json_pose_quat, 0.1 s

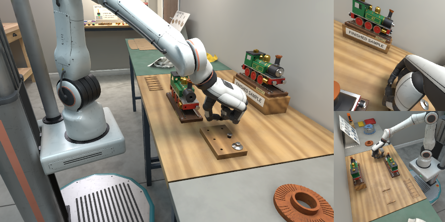R 487 -285 874, 11 18 -98, 93 -36 4, 0, tips 24 49 154, 26 80 157, 9 62 96, -14 57 86, -30 57 77. Base. Camera 39 -773 1260, 38 79 -48, 90 -43 1
{"arm": {"position": [0.487, -0.285, 0.874], "rotation": [0.042, -0.819, -0.564, -0.096], "gripper": 0.000, "thumb": [0.024, 0.049, 0.154], "index": [0.026, 0.080, 0.157], "middle": [0.009, 0.062, 0.096], "ring": [-0.014, 0.057, 0.086], "little": [-0.030, 0.057, 0.077]}, "base": [0.000, 0.000, 0.000]}

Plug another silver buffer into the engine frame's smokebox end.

{"arm": {"position": [0.496, -0.296, 0.887], "rotation": [0.009, -0.833, -0.553, -0.030], "thumb": [0.025, 0.052, 0.153], "index": [0.026, 0.077, 0.156], "middle": [0.009, 0.063, 0.094], "ring": [-0.015, 0.059, 0.084], "little": [-0.030, 0.057, 0.076]}}
